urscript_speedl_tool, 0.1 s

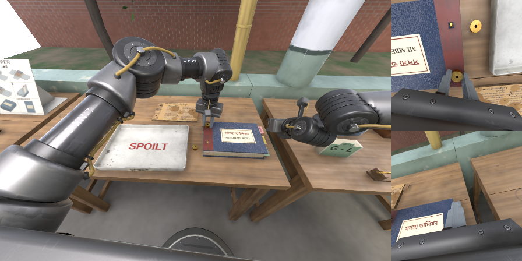R 327 378 416, 4 58 82, 100 0 -5, 0. L 59 434 466, 0 100 0, -93 0 38, 25. Base. Head 6 46. Camera 501, 0 72 70, 100 0 0

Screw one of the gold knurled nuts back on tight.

speedl(in_tool([0.000, 0.000, 0.000, 0.00, 0.00, 0.00]), a=5) # right
rq_move(255) # right
speedl(in_tool([-0.001, 0.001, 0.007, 0.00, 0.01, -0.76]), a=5) # left
rq_move(255) # left
set_base([0.000, 0.000, 0.00])
set_head([0.00, 0.00])
